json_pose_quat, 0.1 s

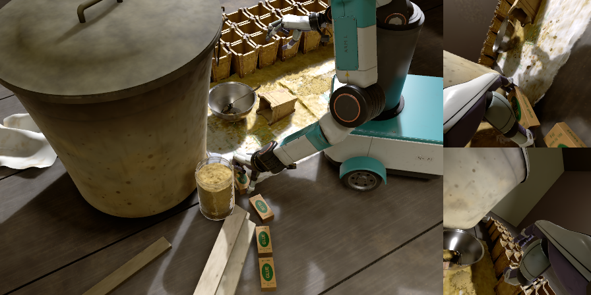R 337 -230 253, 57 5 -82, 82 6 57, 56, tips 15 12 122, 23 83 123, 7 83 123, -9 32 78, -18 32 70. L 372 261 55, 32 20 -93, -52 86 1, 88, tips 15 5 122, 24 -100 120, 6 -97 123, -8 -29 66, -17 -31 59. Camera 183 1193 1204, 18 -67 -72, -98 -22 -4
{"right": {"position": [0.337, -0.230, 0.253], "rotation": [0.201, 0.647, 0.701, 0.222], "gripper": 0.056, "thumb": [0.015, 0.012, 0.122], "index": [0.023, 0.083, 0.123], "middle": [0.007, 0.083, 0.123], "ring": [-0.009, 0.032, 0.078], "little": [-0.018, 0.032, 0.070]}, "left": {"position": [0.372, 0.261, 0.055], "rotation": [0.183, -0.262, 0.946, 0.055], "gripper": 0.088, "thumb": [0.015, 0.005, 0.122], "index": [0.024, -0.100, 0.120], "middle": [0.006, -0.097, 0.123], "ring": [-0.008, -0.029, 0.066], "little": [-0.017, -0.031, 0.059]}}

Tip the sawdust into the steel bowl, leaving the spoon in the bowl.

{"right": {"thumb": [0.015, 0.011, 0.122], "ring": [-0.009, 0.031, 0.078], "little": [-0.018, 0.032, 0.071]}, "left": {"position": [0.380, 0.262, 0.041], "rotation": [0.183, -0.268, 0.944, 0.055], "gripper": 0.074, "thumb": [0.015, -0.003, 0.123], "index": [0.024, -0.097, 0.121], "middle": [0.006, -0.093, 0.123], "ring": [-0.008, -0.029, 0.065]}}
